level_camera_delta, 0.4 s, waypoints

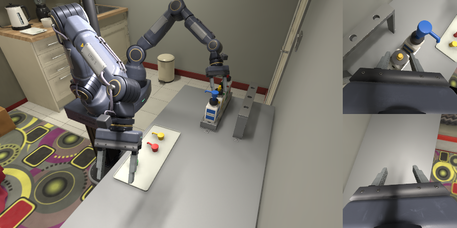R -142 456 322, -9 79 -61, -99 0 14, 72. L 247 553 907, 10 77 -63, -98 -2 -18, 54. Base. Camera 722, 0 62 79, 100 0 0

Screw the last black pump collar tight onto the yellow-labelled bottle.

L500502500532478508500 B500500500
